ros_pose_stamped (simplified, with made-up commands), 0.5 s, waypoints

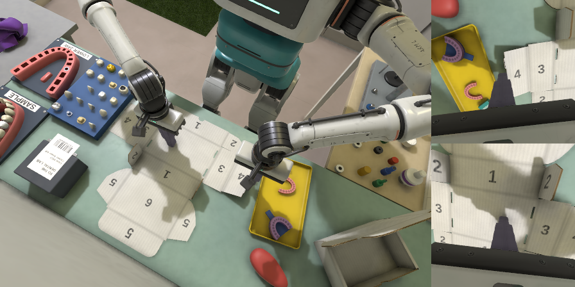R 470 -78 835, 0 17 -99, 4 -98 -17, 0. L 458 202 869, 0 8 -100, 4 -100 -8, 0. Camera 705 142 1541, -39 -13 -91, -49 87 9
right_pose: {position: {x: 0.4700, y: -0.0782, z: 0.8350}, orientation: {x: -0.996, y: -0.021, z: -0.001, w: 0.086}}
right_gripper: {position: 0.0000}
left_pose: {position: {x: 0.4583, y: 0.2022, z: 0.8693}, orientation: {x: -0.999, y: -0.021, z: 0.000, w: 0.041}}
left_gripper: {position: 0.0000}

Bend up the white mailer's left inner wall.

right_pose: {position: {x: 0.4700, y: -0.0792, z: 0.8242}, orientation: {x: -0.996, y: -0.020, z: 0.001, w: 0.087}}
left_pose: {position: {x: 0.4587, y: 0.2108, z: 0.8443}, orientation: {x: -1.000, y: -0.018, z: 0.000, w: 0.005}}
